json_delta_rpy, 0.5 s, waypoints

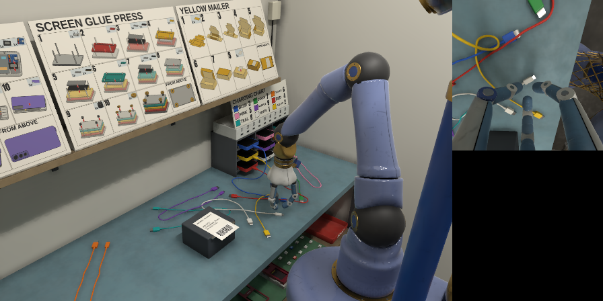R 413 -152 50, 2 1 -100, -87 49 -2, 20, tips 0 -18 146, 15 9 146, -15 9 147. Base. Camera -130 734 759, 59 -67 -45, -75 -66 0

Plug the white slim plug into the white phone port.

{"arm": {"position": {"x": 0.5, "y": -0.5, "z": -34.9}, "rotation": {"roll": 0.1, "pitch": 0.1, "yaw": 1.8}, "thumb": {"thumb_x": 0.0, "thumb_y": 0.4, "thumb_z": -0.4}, "index": {"index_x": 0.3, "index_y": 0.3, "index_z": 0.1}, "middle": {"middle_x": -0.4, "middle_y": 0.1, "middle_z": 0.1}}, "base": {"forward": 0.0, "left": 0.1, "turn_left": 0.0}}
